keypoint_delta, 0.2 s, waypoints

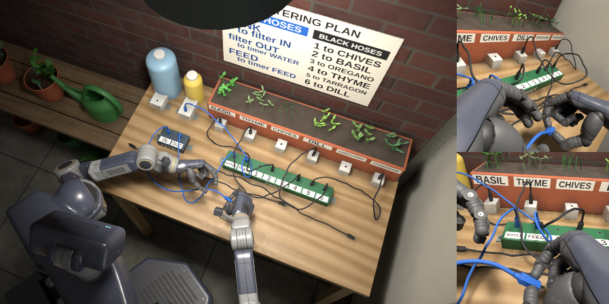R -20 1428 477, -45 81 37, 55 -7 83, 2, tips 18 34 107, 19 57 108, 6 45 63, -10 43 56, -22 42 51. L -87 1362 507, 56 52 -65, -75 -2 -66, 28, tips 15 -25 124, 24 -68 125, 7 -69 125, -10 -40 66, -22 -39 60. Base. Camera 2372, -1 91 42, 100 2 0

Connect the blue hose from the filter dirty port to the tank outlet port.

R489502493493486520490488511t501508497i501494497m500500500r500499500l500500500 L503502495503501504496501499t500500500i500500500m500500500r500500501l500500500 B500500500
